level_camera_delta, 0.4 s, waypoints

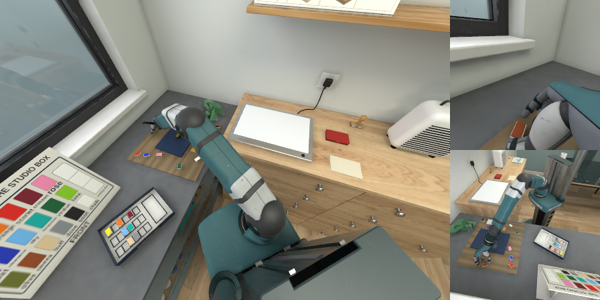R -446 674 647, -58 81 -6, -9 0 100, 25, tips 15 19 125, 15 75 126, 6 43 75. Base. Camera 710, 0 81 59, 100 0 0

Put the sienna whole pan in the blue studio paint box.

R499514501500500499499t500500500m500500500 B500500500
